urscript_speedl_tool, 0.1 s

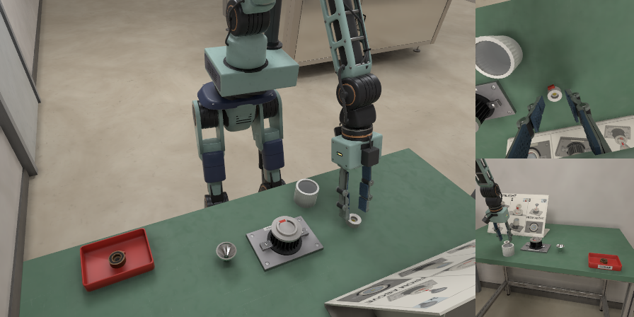R 296 598 536, 14 95 -28, 90 0 45, 48. Base. Camera 1506, 2 65 76, 100 -3 0

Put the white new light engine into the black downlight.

speedl(in_tool([0.002, -0.001, 0.057, 0.00, 0.00, 0.00]), a=5)
rq_move(172)
set_base([0.000, 0.000, 0.00])
